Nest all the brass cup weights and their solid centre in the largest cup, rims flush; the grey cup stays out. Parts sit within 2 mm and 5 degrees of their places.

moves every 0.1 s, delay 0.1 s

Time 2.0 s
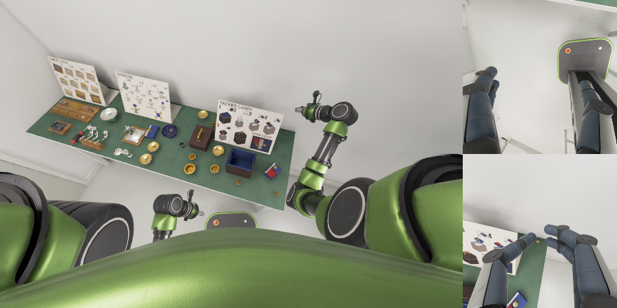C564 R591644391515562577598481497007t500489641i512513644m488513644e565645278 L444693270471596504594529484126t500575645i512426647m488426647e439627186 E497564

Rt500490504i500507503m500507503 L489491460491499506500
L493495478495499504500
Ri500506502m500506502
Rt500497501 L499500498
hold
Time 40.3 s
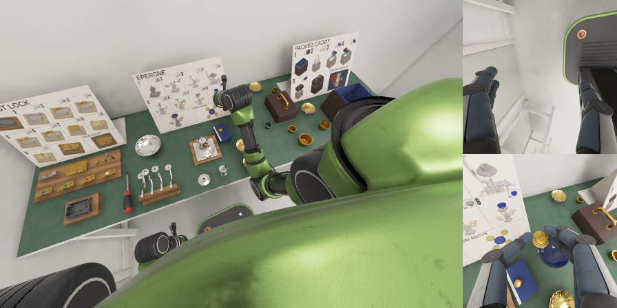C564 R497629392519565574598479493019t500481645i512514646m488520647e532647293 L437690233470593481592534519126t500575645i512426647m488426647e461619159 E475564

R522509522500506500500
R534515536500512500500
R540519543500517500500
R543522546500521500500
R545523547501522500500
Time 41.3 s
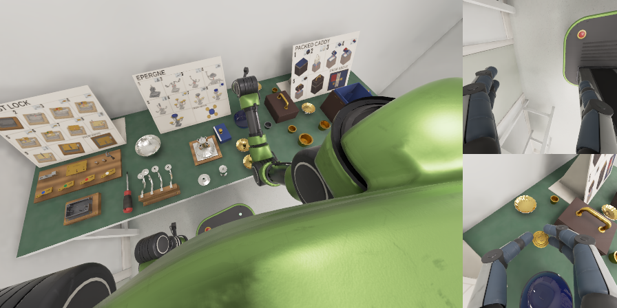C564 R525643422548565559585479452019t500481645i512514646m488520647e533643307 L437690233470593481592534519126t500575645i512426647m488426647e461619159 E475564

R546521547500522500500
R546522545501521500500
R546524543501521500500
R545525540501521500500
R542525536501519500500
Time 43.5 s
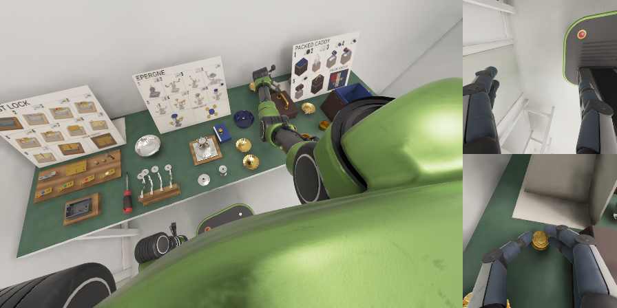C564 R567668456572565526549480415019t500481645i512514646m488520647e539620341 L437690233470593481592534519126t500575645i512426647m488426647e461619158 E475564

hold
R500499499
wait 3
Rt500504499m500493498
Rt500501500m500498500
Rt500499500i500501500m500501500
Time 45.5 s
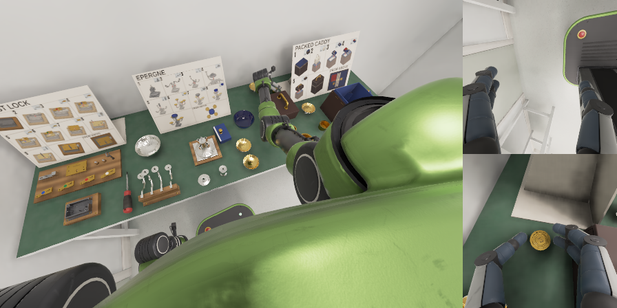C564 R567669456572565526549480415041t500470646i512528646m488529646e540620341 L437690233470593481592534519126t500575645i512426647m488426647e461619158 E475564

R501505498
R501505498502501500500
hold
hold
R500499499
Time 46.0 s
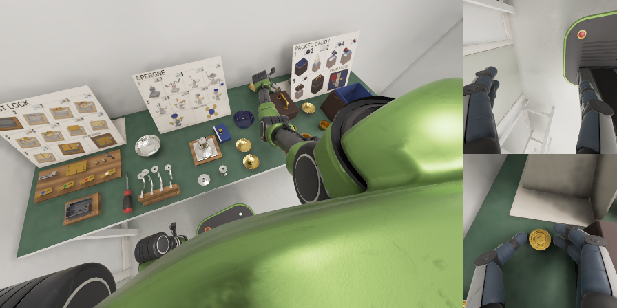C564 R568672456572564526547482414042t500470646i512529646m488529646e540620340 L437690233470593481592534519126t500575645i512426647m488426647e461619158 E475564

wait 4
R500499499
Rt500505500i500496500m500496500
Rt500513500i500488500m500488500
hold
Rt500501499i500499500m500499500
Rt500502498i500502499m500497498
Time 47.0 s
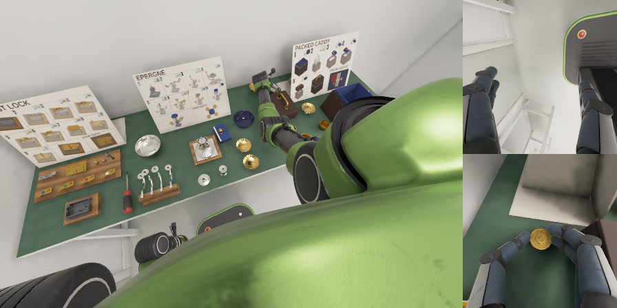C564 R568672456572564526547482414028t500477647i512520647m488525648e540620340 L437690233470593481592534519126t500575645i512426647m488426647e461619158 E475564

Rt500506497i500501499m500494497
Rt500508497i500497498m500493497
Rm500493498
Rt500507498i500497499m500491498
Ri500498500m500490498
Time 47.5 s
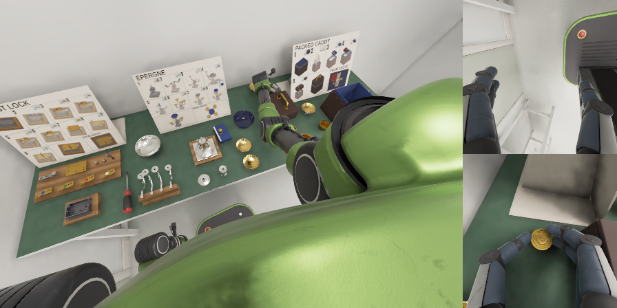C564 R568672455572564526547482414027t500479645i512519645m488526646e540620340 L437690233470593481592534519126t500575645i512426647m488426647e461619158 E475564

hold
hold
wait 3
R499497499
hold
hold
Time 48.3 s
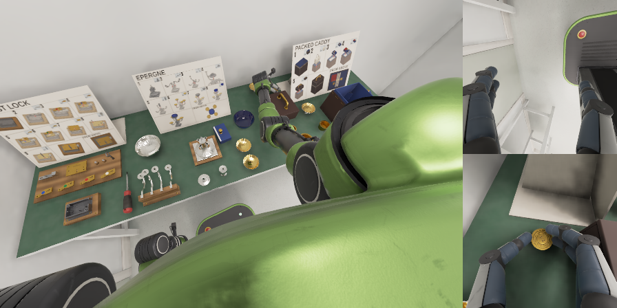C564 R568672456572564526547482414026t500479645i512517645m488526647e540620340 L437690233470593481592534519126t500575645i512426647m488426647e461619158 E475564

hold
R497485497500497500500
R495472496500492500500
R493456490500486500500
R494448482500481500500m500489497
R497445472500478500500
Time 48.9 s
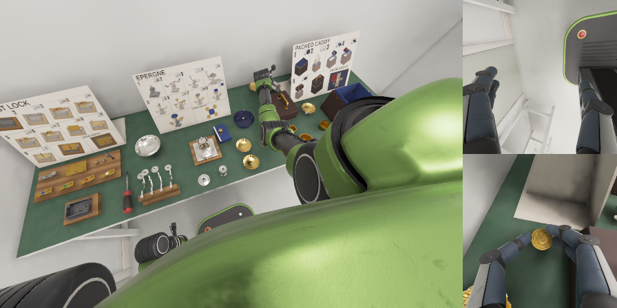C564 R566664455570564531554482418026t500479645i512517645m488526647e540624336 L437690233470593481592534519126t500575645i512426647m488426647e461619158 E475564

R502447463500477500500
R507452455500477500500
R511458448500477500500
R514465443500477500500
R515472440500478500500
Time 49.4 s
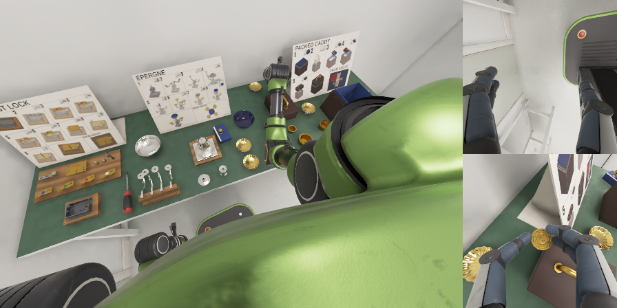C564 R567643440556564552577482439026t500479645i512517645m488526647e545636320 L437690233470593481592534519126t500575645i512426647m488426647e461619158 E475564

R517479437499478499500
R518485435499478499500
R518493435499477500500
R517501436500477500500
R516510438499477500500
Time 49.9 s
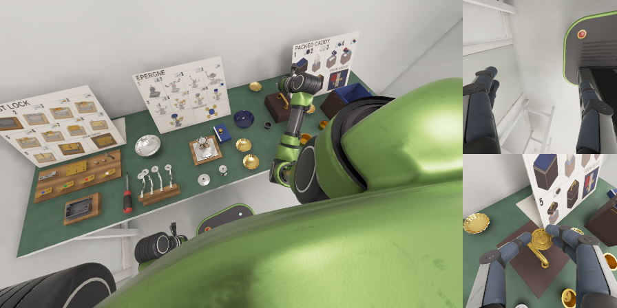C564 R573635415536564568593482468026t500479645i512517645m488526647e551644302 L437690233470593481592534519126t500575645i512426647m488426647e461619158 E475564

R515519440499477500500
R514530445499477500500
R513539451499478501500
R511545460499479501500
R510547470499480501500t500505499
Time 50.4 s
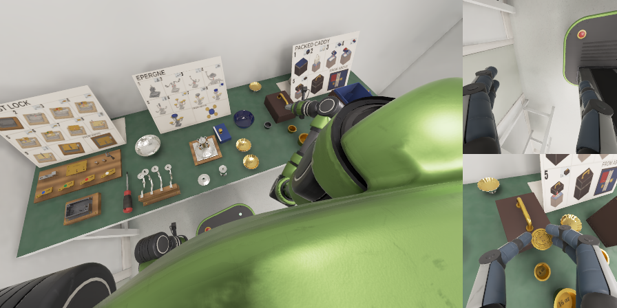C564 R579643391511564576598481501026t500479645i512517645m488526647e551649286 L437690233470593481592534519126t500575645i512426647m488426647e461619159 E475564

R507541480500484500500
R505532488500488500500
R503519494
hold
hold
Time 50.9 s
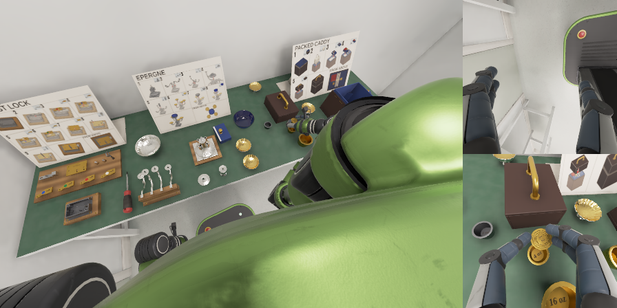C564 R581659382494564577596482523026t500478645i512517645m488525647e549649281 L437690233470593481592534519126t500575645i512426647m488426647e461619159 E475564

R499499500499500500500
R499499500
hold
hold
hold
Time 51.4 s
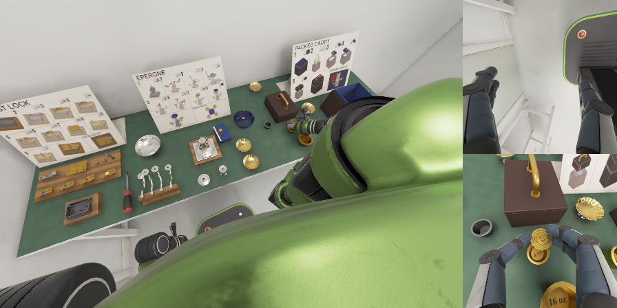C564 R581660382493564576596482523026t500478645i512517645m488525647e550649281 L437690233470593481592534519126t500575645i512426647m488426647e461619159 E475564

hold
R500500499
R500500500
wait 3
R500505494
R500510489
R500515487
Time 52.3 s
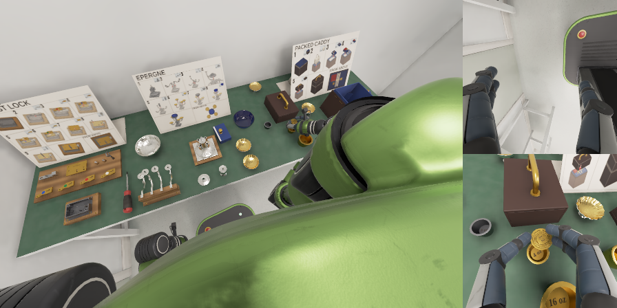C564 R581661381493564576596482524026t500478645i512517645m488525647e550649281 L437690233470593481592534519126t500575645i512426647m488426647e461619159 E475564

R500515489
R500515493
R500512497
R499507499
R499503499
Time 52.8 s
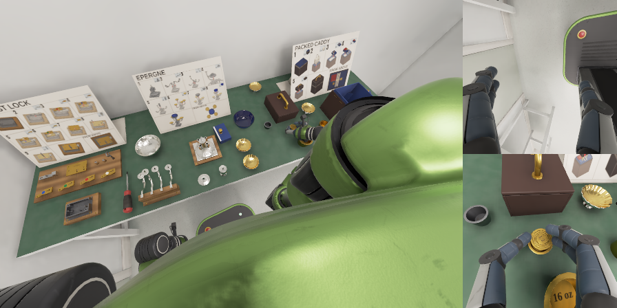C564 R582667378493564576596482523026t500478645i512517645m488525647e547650277 L437690233470593481592534519126t500575645i512426647m488426647e461619159 E475564

hold
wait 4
Rt500503499m500494498
Rt500499500m500499500
Rt500498500i500502500m500502500
Rt500497500i500503500m500503500
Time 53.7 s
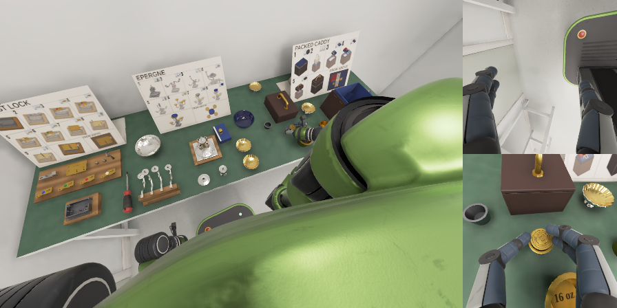C564 R581668378493564576596482523027t500477645i512517645m488525647e547650277 L437690233470593481592534519126t500575645i512426647m488426647e461619159 E475564

Rt500497500i500505500m500504500
R500500500t500490500i500512501m500509500
Ri500512501m500506500
Rt500493500i500510501
hold
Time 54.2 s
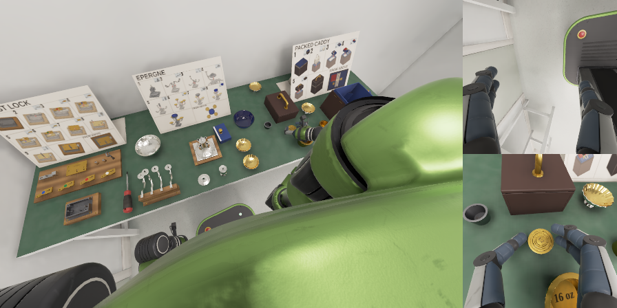C564 R582668378493564576596482523045t500468645i512528646m488533647e547650277 L437690234470593481592534519126t500575645i512426647m488426647e461619159 E475564

Ri500503501
R500501500
R501503500500502501500
R502505501500502502500
R502507500500503503500
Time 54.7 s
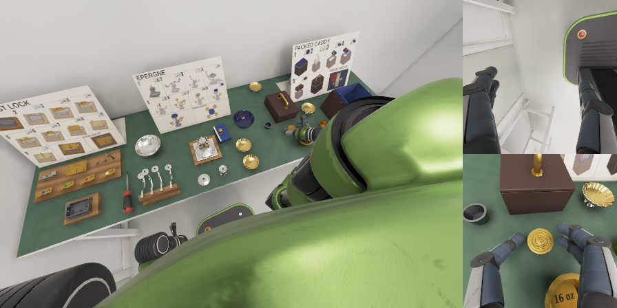C564 R582668378494564576596483523051t500466645i512534647m488534647e547650277 L437690233470593481592534519126t500575645i512426647m488426647e461619159 E475564

R502506500
hold
R500501500
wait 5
Rt500508500i500491500m500491500
Rt500512500i500488500m500488500
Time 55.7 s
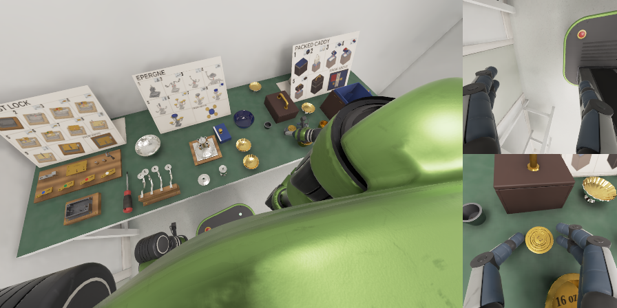C564 R582670378494564576597485521051t500466645i512534647m488534647e547650277 L437690233470593481592534519126t500575645i512426647m488426647e461619159 E475564

Rt500512500i500488500m500488500
Rt500500499i500501499m500499499
Rt500504498i500501499m500495498
Rt500509496i500498498m500491496
Rt500510497i500495498m500491497
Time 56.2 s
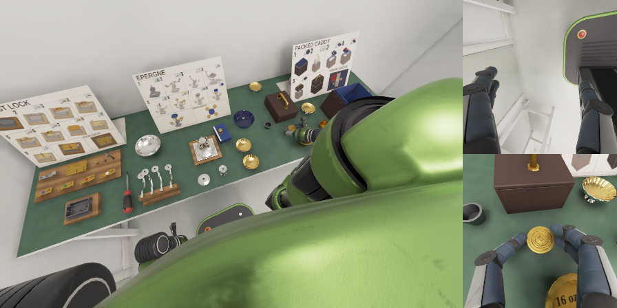C564 R582670378494564576597485521039t500471645i512525646m488529647e547650277 L437690234470593481592534519126t500575645i512426647m488426647e461619159 E475564

Rt500512497i500493498m500488497
Ri500495499m500487497
Rm500486497
Ri500498500m500485497
hold
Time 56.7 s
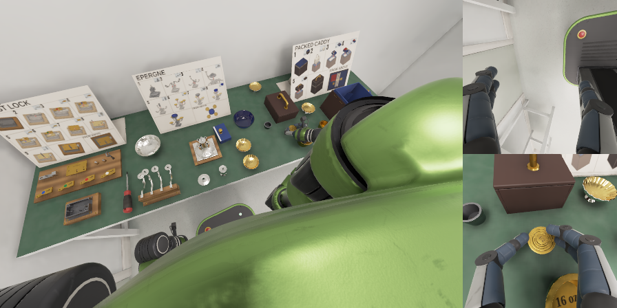C564 R582670378494564576597485521033t500474644i512518644m488530647e547650277 L437690233470593481592534519126t500575645i512426647m488426647e461619159 E475564

R501497500
R509488501500503500500
R519478503500507500500
R533470507500512500500
R543468509500516500500
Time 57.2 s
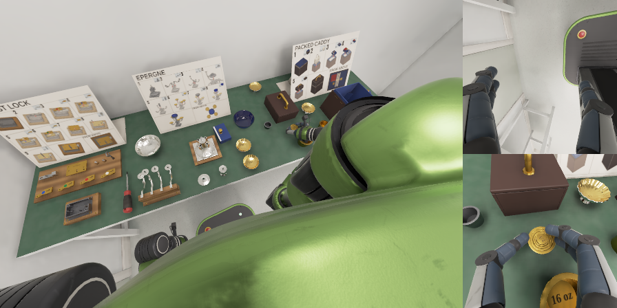C564 R585668379496564576597485518032t500474644i512517644m488530647e548650278 L437690233470593481592534519126t500575645i512426647m488426647e461619159 E475564

R551470512500518500500
R555475513500519499500
R558482514500519499500
R559488514500519499500
R556495514501518500500
